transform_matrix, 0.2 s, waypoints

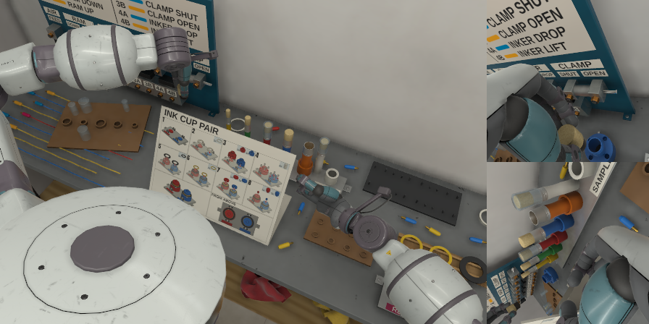R 631 4 191, -2 97 26, 45 24 -86, 11, tips 24 36 133, 26 80 136, 9 55 93. L 695 432 251, 0 0 -100, -65 -76 0, 24, tips 21 -35 153, 34 -79 155, 9 -79 155. Base. Camera 40 -209 1059, 51 33 -80, 55 -84 1
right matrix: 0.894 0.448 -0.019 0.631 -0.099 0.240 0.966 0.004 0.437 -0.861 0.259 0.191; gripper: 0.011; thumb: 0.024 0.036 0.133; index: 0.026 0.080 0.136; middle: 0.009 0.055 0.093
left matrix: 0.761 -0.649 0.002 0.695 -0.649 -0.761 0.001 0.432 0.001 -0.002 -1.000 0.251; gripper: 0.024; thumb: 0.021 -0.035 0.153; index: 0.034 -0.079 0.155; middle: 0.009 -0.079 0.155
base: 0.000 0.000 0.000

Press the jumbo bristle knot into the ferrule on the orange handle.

right matrix: 0.896 0.444 -0.018 0.631 -0.098 0.238 0.966 0.004 0.434 -0.864 0.257 0.190; index: 0.026 0.080 0.135
left matrix: 0.714 -0.700 0.002 0.715 -0.700 -0.714 0.001 0.377 0.001 -0.002 -1.000 0.260; gripper: 0.009; thumb: 0.022 -0.044 0.151; index: 0.033 -0.074 0.154; middle: 0.008 -0.074 0.153
